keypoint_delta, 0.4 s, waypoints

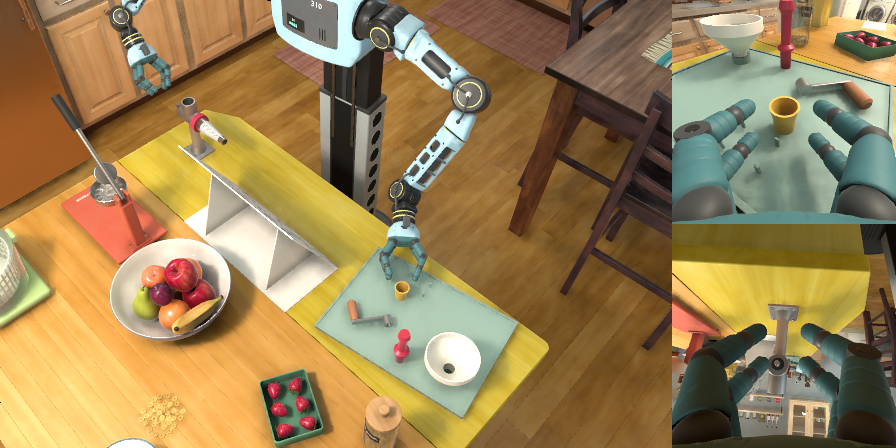R -531 1220 1538, 46 71 -54, 70 9 71, 30, tips 19 -23 131, 19 23 131, -19 23 131, -19 -23 131. L 181 1307 909, -6 31 -95, -100 0 6, 52, tips 19 34 131, 19 -34 131, -19 -34 131, -19 33 131. Base. Camera 1360, 1 77 63, 100 -1 0

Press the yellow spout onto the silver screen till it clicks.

R500500500497500497503500503t500500500i500500500m500500500r500500500 L498512464505499499496499500t500500500i500500500m500500500r500500500 B500500500
